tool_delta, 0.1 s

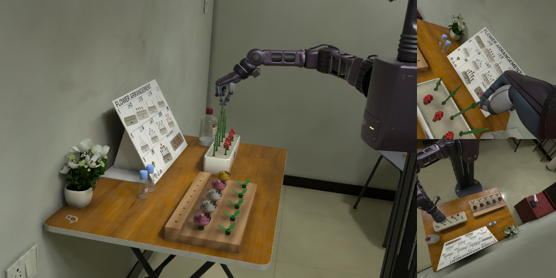R 78 385 1611, -9 100 -2, -98 -9 -15, 0, tips 12 30 105, 14 43 105, 6 37 57, -8 34 52, -18 33 46. Base. Camera 616, 2 31 95, 100 -7 0

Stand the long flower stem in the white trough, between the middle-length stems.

R500500500t500497500i499504501m500500501r500500500l500500500 B500500500
